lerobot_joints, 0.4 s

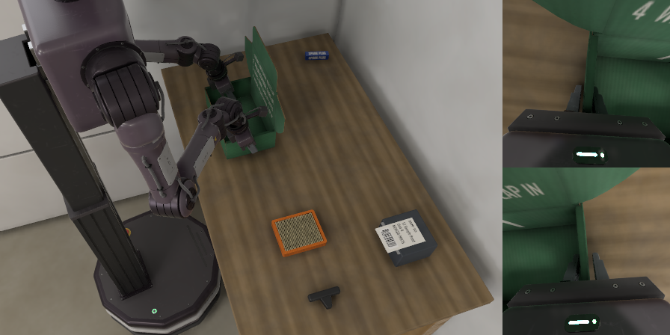R joints 2 14 -50 89 19 -69 41, 411 -48 37, 34 -5 -94, -14 -99 0, 24. L joints -7 14 -13 89 -18 -59 25, 449 195 21, 32 -4 -95, -14 -99 -1, 18. Torso joints 940. Base. Camera 8 -861 1235, 25 51 -82, 90 -44 0
{"right_j1.pos": 2.2, "right_j2.pos": 13.7, "right_j3.pos": -50.2, "right_j4.pos": 89.4, "right_j5.pos": 19.2, "right_j6.pos": -69.0, "right_j7.pos": 41.4, "right_grip.pos": 22, "left_j1.pos": -7.3, "left_j2.pos": 14.3, "left_j3.pos": -12.6, "left_j4.pos": 89.3, "left_j5.pos": -17.8, "left_j6.pos": -58.9, "left_j7.pos": 25.4, "left_grip.pos": 17, "t1.pos": 939.8, "forward.pos": 0.0, "left.pos": 0.0, "turn_left.pos": 0.0}

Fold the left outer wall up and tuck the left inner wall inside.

{"right_j1.pos": 2.4, "right_j2.pos": 13.5, "right_j3.pos": -50.0, "right_j4.pos": 89.2, "right_j5.pos": 19.0, "right_j6.pos": -69.3, "right_j7.pos": 41.3, "right_grip.pos": 22, "left_j1.pos": -7.0, "left_j2.pos": 15.1, "left_j3.pos": -14.5, "left_j4.pos": 85.8, "left_j5.pos": -15.2, "left_j6.pos": -54.1, "left_j7.pos": 24.8, "left_grip.pos": 17, "t1.pos": 938.2, "forward.pos": 0.1, "left.pos": 0.0, "turn_left.pos": 0.0}
